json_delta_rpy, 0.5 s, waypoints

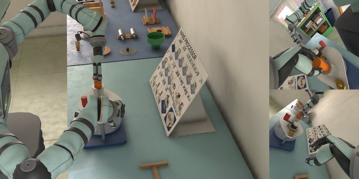R 470 -139 208, 13 23 -97, 48 84 26, 36, tips 12 15 105, 20 63 105, 5 64 106. L 422 144 218, -2 -1 -100, -1 100 -1, 32, tips 14 -16 104, 20 -61 106, 6 -60 105. Base. Camera 419 -1298 1082, 8 83 -55, 99 -12 -4

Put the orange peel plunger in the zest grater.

{"right": {"position": {"x": 0.1, "y": -0.1, "z": -0.1}, "thumb": {"thumb_x": 0.1, "thumb_y": -0.2, "thumb_z": 0.0}, "index": {"index_x": 0.0, "index_y": -0.6, "index_z": -0.1}, "middle": {"middle_x": 0.0, "middle_y": 0.1, "middle_z": 0.0}}, "left": {"position": {"x": -0.1, "y": 1.6, "z": -29.8}, "rotation": {"roll": 0.8, "pitch": 0.5, "yaw": 0.0}, "grip": 0.21, "thumb": {"thumb_x": 1.1, "thumb_y": -12.9, "thumb_z": -2.7}, "index": {"index_x": -1.0, "index_y": 6.7, "index_z": -1.2}, "middle": {"middle_x": -0.1, "middle_y": 6.3, "middle_z": -1.8}}, "base": {"forward": 0.0, "left": 0.1, "turn_left": 0.0}}
